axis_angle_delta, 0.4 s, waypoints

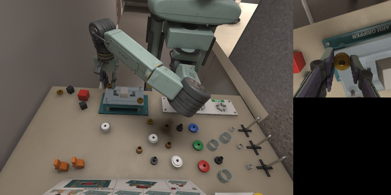R 349 -355 98, 1 0 -100, 28 96 0, 26. Base. Camera 862 -238 571, -68 8 -73, 2 100 9

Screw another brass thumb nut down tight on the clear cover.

rotation: 0.00 0.00 -1.00 51.8; gripper: 1.8
base: 0.0 0.0 0.0
